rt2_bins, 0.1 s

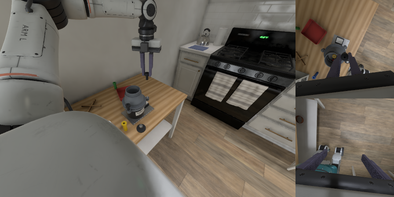R 312 -202 355, 0 0 -100, 0 -100 0, 128. L 477 411 305, 1 0 -100, 50 -86 0, 26. Base. Head 45 42. Camera 129 59 564, 53 52 -67, 71 -71 0

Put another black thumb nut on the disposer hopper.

0 128 128 128 128 128 128 0 127 127 123 128 128 128 255 128 128 128 128 128
